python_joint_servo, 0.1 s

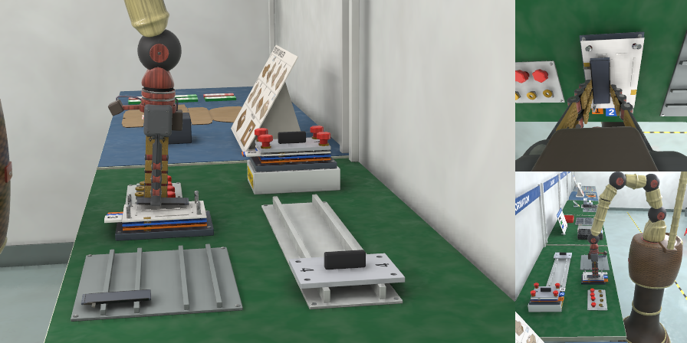R joints -8 21 56 88 10 19 -1, 465 80 869, -7 5 -100, -1 -100 -5, 37. Torso joints 385. Base. Camera 469 -1563 1277, 12 97 -22, 99 -12 -2
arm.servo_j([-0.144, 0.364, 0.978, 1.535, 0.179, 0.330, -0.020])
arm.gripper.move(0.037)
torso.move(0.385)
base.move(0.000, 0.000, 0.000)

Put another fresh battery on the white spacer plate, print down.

arm.servo_j([-0.144, 0.369, 0.980, 1.531, 0.181, 0.326, -0.022])
arm.gripper.move(0.029)
